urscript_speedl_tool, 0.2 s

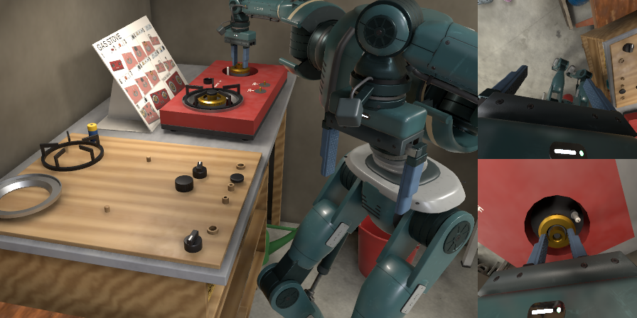R 5 482 1609, 0 100 0, -78 0 62, 39. L 168 317 507, 0 100 0, -64 0 77, 110. Base. Camera 586, 0 48 88, 100 0 0

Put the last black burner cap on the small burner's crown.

speedl(in_tool([0.039, -0.015, -0.087, 0.00, 0.00, 0.00]), a=5) # right
rq_move(165) # right
speedl(in_tool([0.000, 0.000, 0.000, 0.00, 0.00, 0.00]), a=5) # left
rq_move(0) # left
set_base([0.000, 0.000, 0.00])
